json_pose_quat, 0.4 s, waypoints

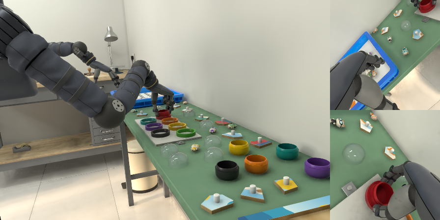R 606 -26 34, 1 0 -100, 98 18 1, 47, tips 16 15 124, 24 76 125, 6 77 125, -10 42 56, -22 42 51. L 470 309 135, 0 0 -100, -91 42 0, 96, tips 15 12 123, 21 -106 124, 4 -106 125, -13 -107 122, -28 -104 102. Base. Camera 63 -1027 301, 47 85 -22, 86 -50 -8
{"right": {"position": [0.606, -0.026, 0.034], "rotation": [0.003, 0.642, 0.767, 0.003], "gripper": 0.047, "thumb": [0.016, 0.015, 0.124], "index": [0.024, 0.076, 0.125], "middle": [0.006, 0.077, 0.125], "ring": [-0.010, 0.042, 0.056], "little": [-0.022, 0.042, 0.051]}, "left": {"position": [0.470, 0.309, 0.135], "rotation": [0.002, -0.538, 0.843, 0.001], "gripper": 0.096, "thumb": [0.015, 0.012, 0.123], "index": [0.021, -0.106, 0.124], "middle": [0.004, -0.106, 0.125], "ring": [-0.013, -0.107, 0.122], "little": [-0.028, -0.104, 0.102]}, "base": [0.000, 0.000, 0.000]}

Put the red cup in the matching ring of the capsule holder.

{"right": {"gripper": 0.049, "thumb": [0.016, 0.014, 0.124], "index": [0.024, 0.078, 0.125], "middle": [0.006, 0.079, 0.125], "little": [-0.021, 0.041, 0.051]}, "left": {"position": [0.470, 0.310, 0.135]}}
